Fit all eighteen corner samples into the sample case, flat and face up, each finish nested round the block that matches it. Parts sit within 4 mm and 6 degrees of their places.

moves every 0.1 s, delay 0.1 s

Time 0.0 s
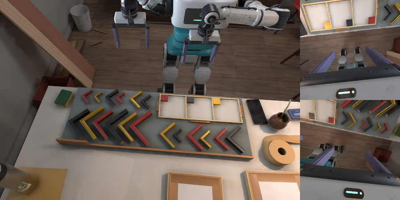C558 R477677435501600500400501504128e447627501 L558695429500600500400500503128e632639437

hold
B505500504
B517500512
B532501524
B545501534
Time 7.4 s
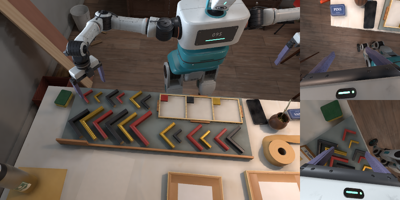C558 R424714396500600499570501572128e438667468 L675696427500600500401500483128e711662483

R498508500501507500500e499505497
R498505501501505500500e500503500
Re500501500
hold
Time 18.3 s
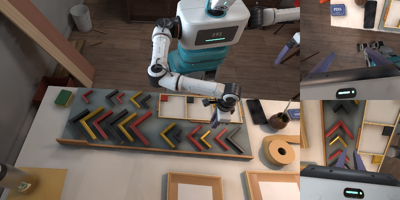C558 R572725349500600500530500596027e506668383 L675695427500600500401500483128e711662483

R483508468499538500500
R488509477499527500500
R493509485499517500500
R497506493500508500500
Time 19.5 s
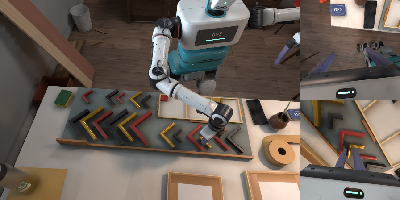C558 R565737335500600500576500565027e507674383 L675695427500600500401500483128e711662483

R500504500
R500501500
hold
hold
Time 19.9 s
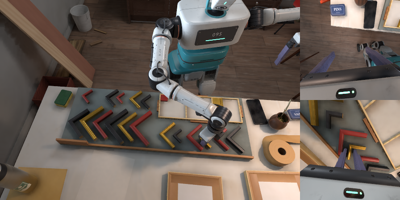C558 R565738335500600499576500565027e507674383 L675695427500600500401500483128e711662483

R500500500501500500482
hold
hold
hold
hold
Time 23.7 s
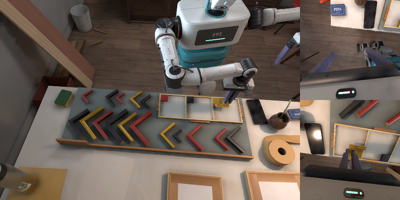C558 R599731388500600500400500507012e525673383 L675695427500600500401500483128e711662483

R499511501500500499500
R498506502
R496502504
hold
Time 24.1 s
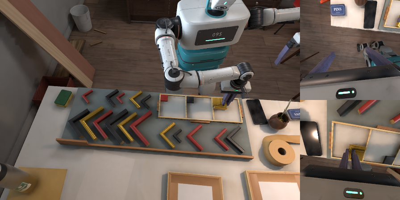C558 R598736388500600500400500507012e523674383 L675695427500600500401500483128e711662483

R499500501
R499500501501501501500
hold
hold
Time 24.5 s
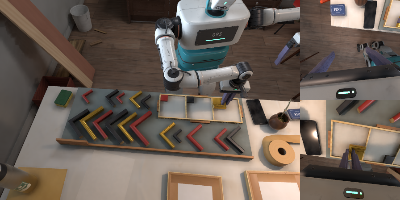C558 R598736389500600500400500507012e523674383 L675695427500600500401500483128e711662483

R499500500500500500513
hold
hold
hold
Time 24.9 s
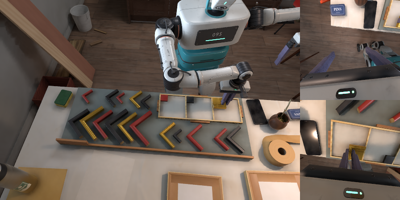C558 R598736389501600500400501507012e523674383 L675695427500600500401500483128e711662483

hold
hold
hold
hold
R501492500500500500504
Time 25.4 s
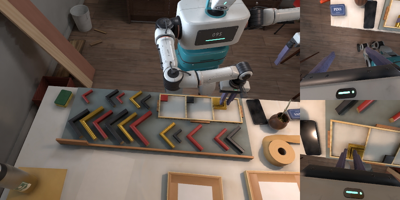C558 R598736389500600500400500507025e523674383 L675695427500600500401500483128e711662483

R499483499500501500500
R492479496500505500500
R482480491500510500500
R466486485500517500500
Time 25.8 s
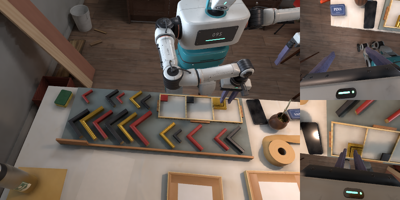C558 R596729388500600500401500513029e519670383 L675695427500600500401500483128e711662483

R453492481500524500500
R443497480501530500500
R438499481501533500500
R435500484500533501500
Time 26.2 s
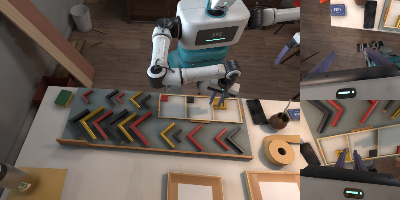C558 R574726379501600500413501550029e496670385 L675695427500600500401500483128e711662483

R434501488500533501500
R435501492501533501500
R435500496501533501500
R436500500500533501500
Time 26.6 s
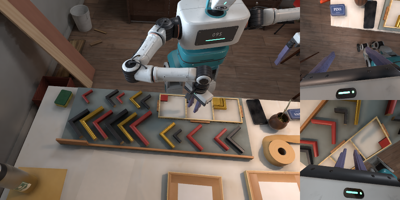C558 R545726374501600500449500586029e471672397 L675695427500600500401500483128e711662483

R436500503500533501500e452497543
R437500506500533501500
R439500509500533500500
R440501514501533500500
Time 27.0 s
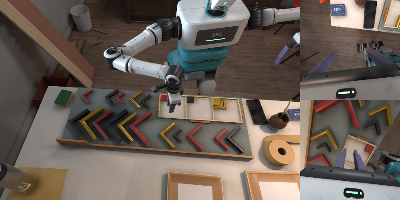C558 R517726376501600500497500600029e451671417 L675695427500600500401500483128e711662483

R442500517501533501500
R444501519501533501500
R447503521500533501500
R453505521500530501500
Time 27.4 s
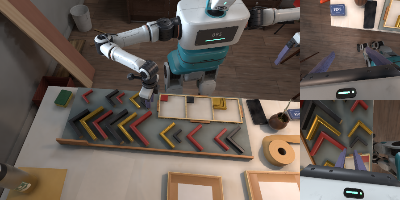C558 R492726384501600500547499588029e440671442 L675695427500600500401500483128e711662483

R461508520501526501500
R473510515501518501500
R484509509500511500500
R493505504500505500500
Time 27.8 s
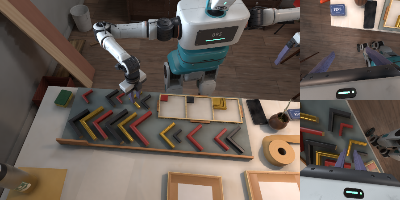C558 R477730391500600500574500567029e438670456 L675695427500600500401500483128e711662483

hold
hold
R500500500
hold
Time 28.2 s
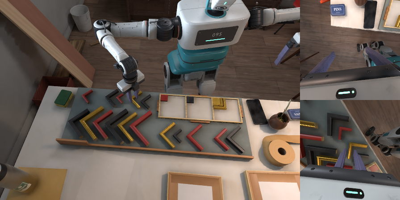C558 R476731392500600500576500565029e438670457 L675695427500600500401500483128e711662483

hold
R500512500
R500522500
R500519500
R500510500
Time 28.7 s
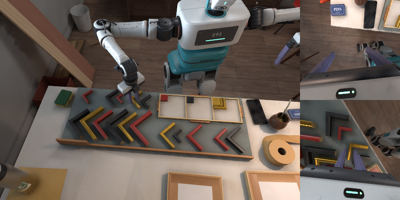C558 R476736392500600501576499565029e438670457 L675695427500600500401500483128e711662483

hold
hold
R500500500
hold
R500500500500500501481
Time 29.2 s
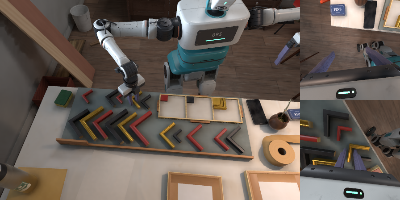C558 R476738392500600500576500565029e438670457 L675695427500600500401500483128e711662483

hold
hold
hold
hold
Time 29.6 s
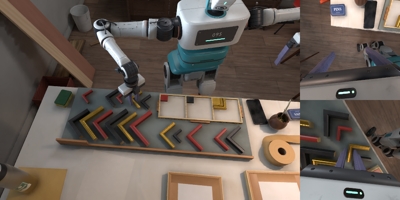C558 R476738392500600500576500565015e438670457 L675695427500600500401500483128e711662483

hold
hold
R500500500500500500496
R500500500500500500505
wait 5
R500488500
R501476499e499503498
R507471496500496500500e500504490
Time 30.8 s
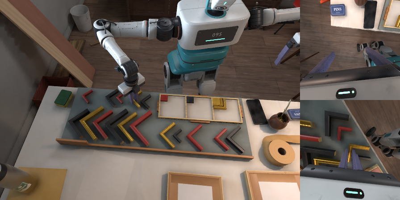C558 R476733392500600500576500565014e438670457 L675695427500600500401500483128e711662483

R515473492500490500500
R527480486501482500500
R539489481501475500500
R548496478500471500500
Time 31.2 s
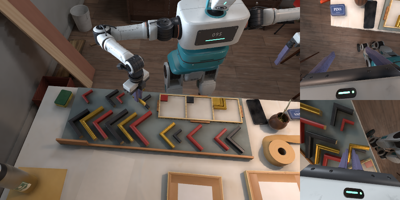C558 R487724386499600500556500583014e440671442 L675695427500600500401500483128e711662483

R553499479500468500500
R557500480500467499500
R559500482500467499500e529498447 Le500500500
R561500485499467499500e535495449
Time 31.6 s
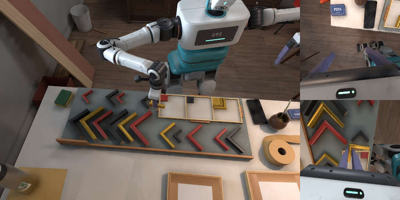C558 R512724378499600501510499600014e451671418 L675695427500600500401500483128e711662483

R563500488499467499500
R565500491500467499500
R566500493500467499500
R566500496499467499500
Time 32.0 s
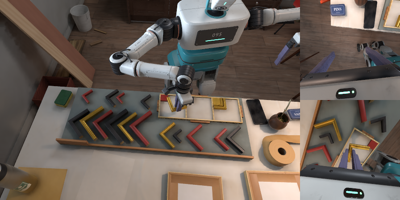C558 R540724373499600501460499592014e471670397 L675695427500600500401500483128e711662483

R567500500499467499500
R568500504500467499500
R568500507500467499500
R568501511499467499500
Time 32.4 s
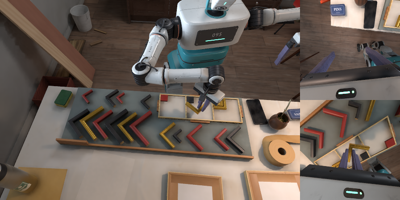C558 R570724375499600501420499560014e497670385 L675695427500600500401500483128e711662483

R567503514499467499500
R560505516500470499500
R552508516500474499500
R537510512500481499500
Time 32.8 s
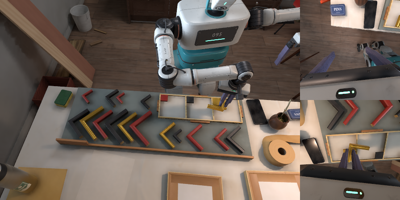C558 R597726382499600501402499518014e523670383 L675695427500600500401500483128e711662483

R522509508499489499500
R509506503499495499500
hold
R500500500
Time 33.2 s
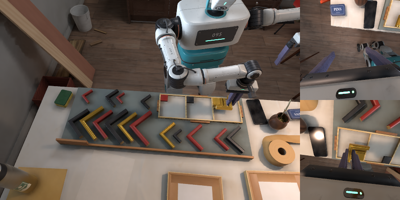C558 R602729384500600500400500507014e528671383 L675695427500600500401500483128e711662483

hold
hold
R500508500
R501516501
R500517501
